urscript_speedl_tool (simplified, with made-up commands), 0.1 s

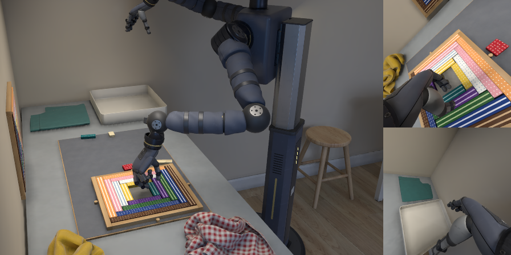R -243 374 1952, 0 100 0, -88 0 47, 96, tips 15 -12 123, 21 106 124, 4 106 125, -13 107 122, -28 104 102. L -127 748 1240, 35 93 12, 86 -37 35, 30, tips 15 -24 124, 23 -69 126, 7 -69 126, -10 -40 66, -22 -39 59. Base. Camera 804, 1 40 91, 100 -1 0

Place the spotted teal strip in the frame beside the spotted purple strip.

right: speedl(in_tool([0.000, 0.000, 0.000, 0.00, 0.00, 0.00]), a=5)
right: rq_move(0)
right: set_thumb([0.000, 0.000, 0.000])
right: set_index([0.000, 0.000, 0.000])
right: set_middle([0.000, 0.000, 0.000])
right: set_ring([0.000, 0.000, 0.000])
right: set_little([0.000, 0.000, 0.000])
left: speedl(in_tool([0.151, -0.043, -0.037, 0.18, -0.20, 0.54]), a=5)
left: rq_move(181)
left: set_thumb([0.000, 0.000, 0.000])
left: set_index([0.000, 0.000, 0.000])
left: set_middle([0.000, 0.000, 0.000])
left: set_ring([0.000, 0.000, 0.000])
left: set_little([0.000, 0.000, 0.000])
set_base([0.000, 0.000, 0.00])
